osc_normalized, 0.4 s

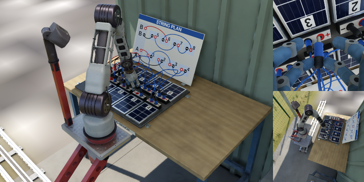R 670 219 150, 30 17 -94, 21 95 24, 43, tips 18 -29 147, 18 30 147, -18 14 144, -18 -14 145. Camera -415 -1007 1267, 55 60 -58, 71 -70 -6

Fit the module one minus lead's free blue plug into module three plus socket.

[0.134, 0.144, -0.080, -0.347, -0.312, -0.242, 0.32, 0.000, 0.000, 0.000, 0.000, 0.000, 0.000, 0.000, 0.000, 0.000, 0.000, 0.000, 0.000]
